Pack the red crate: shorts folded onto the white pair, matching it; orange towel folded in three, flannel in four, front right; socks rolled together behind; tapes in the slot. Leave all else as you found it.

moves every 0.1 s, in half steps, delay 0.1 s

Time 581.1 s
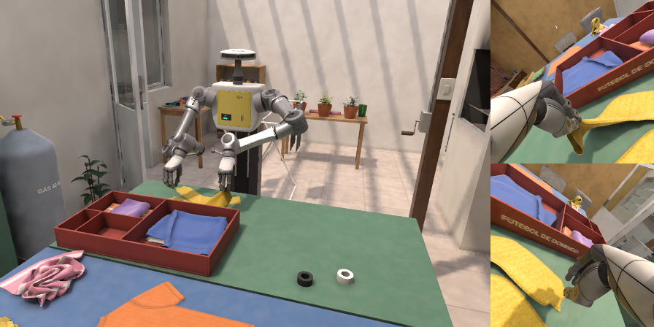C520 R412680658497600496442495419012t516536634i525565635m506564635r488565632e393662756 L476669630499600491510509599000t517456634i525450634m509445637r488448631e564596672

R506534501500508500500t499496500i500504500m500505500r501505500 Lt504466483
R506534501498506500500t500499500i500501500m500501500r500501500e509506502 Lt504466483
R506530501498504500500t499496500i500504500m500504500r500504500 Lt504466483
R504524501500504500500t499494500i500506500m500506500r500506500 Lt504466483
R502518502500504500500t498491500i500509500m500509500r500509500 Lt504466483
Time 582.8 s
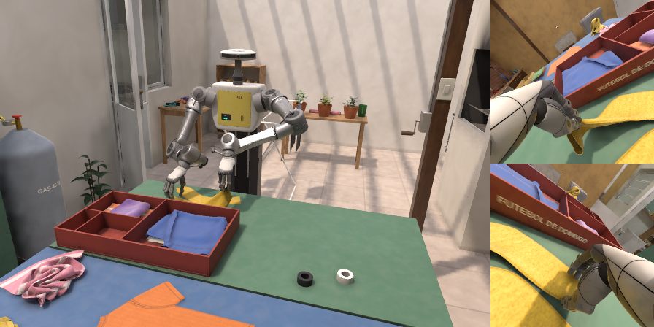C520 R414693657496600496436494423042t514522634i525580635m506580635r489580632e397665758 L476669630499600491510509599000t517456634i525450634m509445637r488448631e564596672

R500504502 Lt504466483
R500504502 Lt504466483
R500504502500500498500 Lt504466483
R498504502 Lt504466483
R498504502 Lt504466483
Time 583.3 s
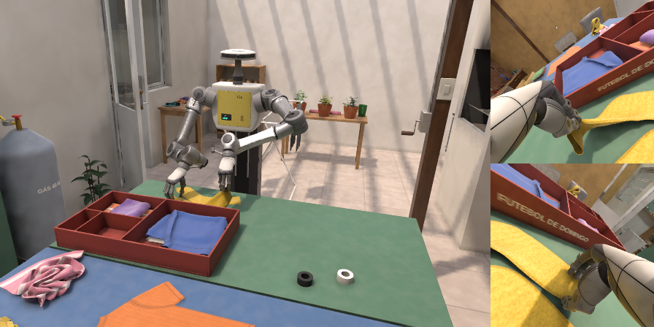C520 R414694657497600496436495423042t514522634i525580635m506580635r489580632e397666759 L476669630499600491510509599000t517456634i525450634m509445637r488448631e564596672

R500504502 Lt504466483
R500506502 L498498502t504466483
R500498502 L500498502t504466483
Lt504466483
Lt504466483
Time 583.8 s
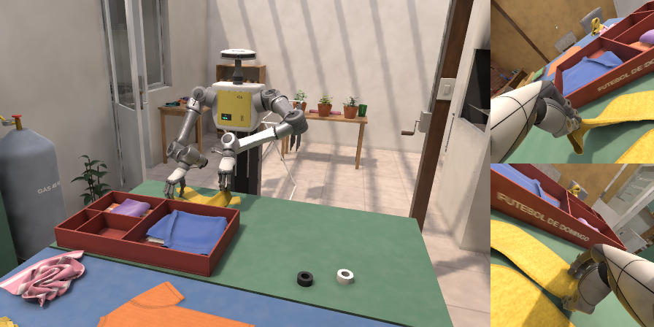C520 R414695657497600496436495423042t514522634i525580635m506580635r489580632e398666759 L476669630499600491510509599000t517456634i525450634m509445637r488448631e564596673

Lt504466483
Lt504466483
Lt504466483
Lt504466483
R498500500 Lt504466483
Rt500501500 Lt504466483
R500502502t500501500 Lt504466483
Lt504466483
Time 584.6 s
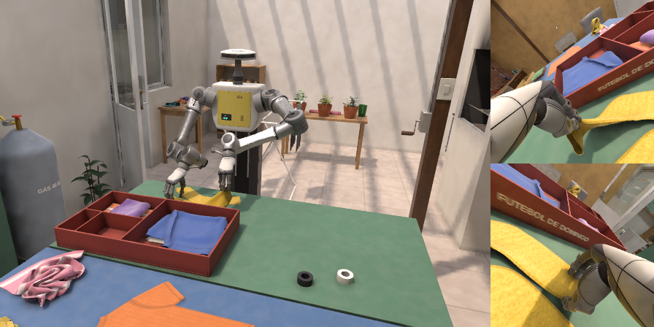C520 R414695657497600496436495423042t514522634i525580635m506580635r489580632e398666759 L476669630499600491510509599000t517456634i525450634m509445637r488448631e564596672

Lt504466483
Rt500501500 Lt504466483
Lt504466483
Lt504466483
Lt504466483
Lt504466483
Rt500502500i500499500m500499500r500498500 Lt504466483
Rt501505500i500495500m500495500r500494500 Lt504466483
Lt504466483
Rt501505500i500495500m500495500r500494500 Lt504466483
Rt501505500i500495500m500495500r500494500 Lt504466483
Ri500495500m500495500r500494500 Lt504466483
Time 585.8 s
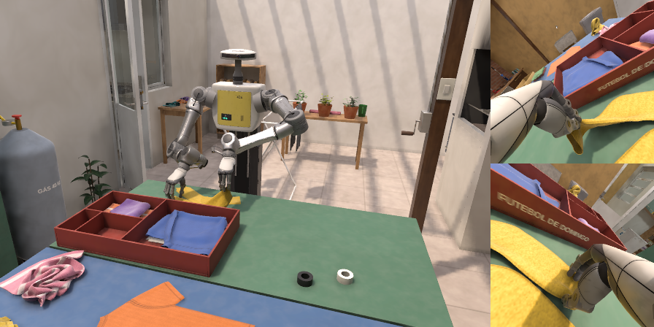C520 R414695657497600496436495423033t514525634i525574635m506574635r489573632e398666759 L476668630499600491510509599000t517456634i525450634m509445637r488448631e564596672

Rt501505500i500495500m500495500r500494500 Lt504466483
Rt501505500i500495500m500495500r500494500 Lt504466483
Rt501506500i500495500m500495500r500494500 Lt504466483
Rt501506500i500495500m500495500r500494500 Lt504466483
Rt501506500i500494500m500495500r500494500 Lt504466483
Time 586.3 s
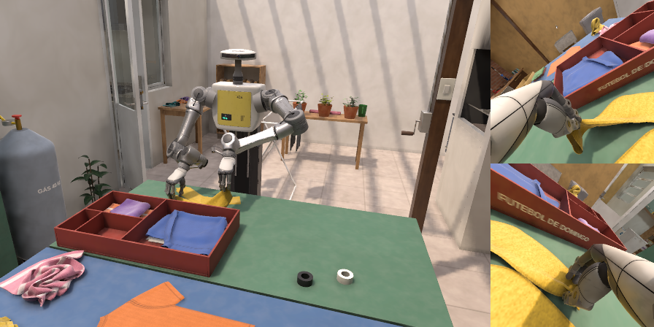C520 R414695657497600496436495423020t515530635i525566636m506566635r489563632e398666759 L476668630499600491510509599000t517456634i525450634m509445637r488448631e564596672

R498504502t501506500i500494500m500495500r500494499 Lt504466483
Rt501507500i500494500m500495500r500494499 Lt504466483
R498502502t501507500i500494500m500495500r500494500 Lt504466483
Rt501508500i500494500m500495500 Lt504466483
Rt501508499i500493499m500495500r500497500 Lt504466483
